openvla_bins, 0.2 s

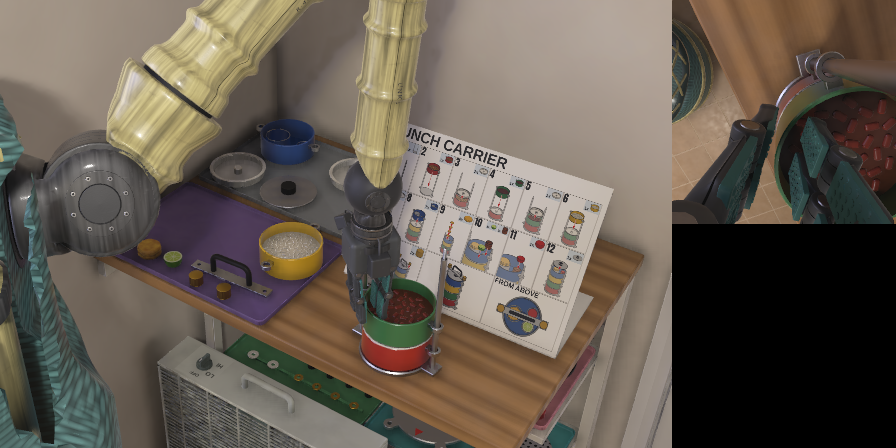R 53 129 1544, -1 80 60, 95 -17 25, 22. Base. Camera 1985, 2 -81 -59

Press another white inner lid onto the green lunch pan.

129 108 114 128 128 128 50 128 128 128
